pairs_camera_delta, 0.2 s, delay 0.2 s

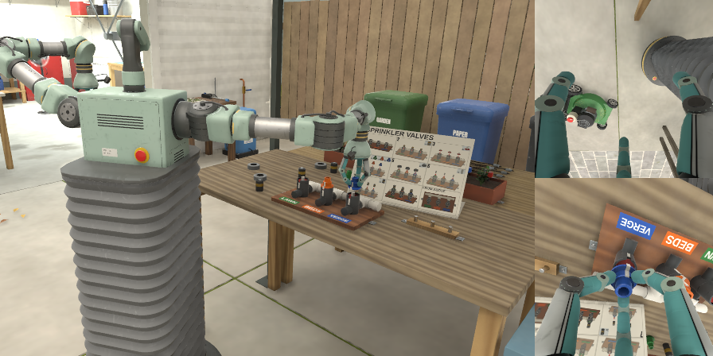R 307 11 1562, -2 95 32, -58 -27 77, 26, tips 0 -21 145, 18 10 145, -18 10 145. L -702 -264 1758, -2 95 32, 97 9 -22, 142, tips 0 82 147, 71 -41 147, -71 -41 147. Base. Camera 644, 2 -95 -32

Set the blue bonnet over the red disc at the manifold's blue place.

R: position x=+0 y=+1 z=+1 rotation rx=+0.0 ry=+0.0 rz=-0.1 grip=-15 thumb thumb_x=+0 thumb_y=+12 thumb_z=-5 index index_x=-17 index_y=-7 index_z=-8 middle middle_x=+16 middle_y=-8 middle_z=-8 | L: position x=+0 y=+0 z=+0 | base forward=+0 left=+0 turn_left=+0.0
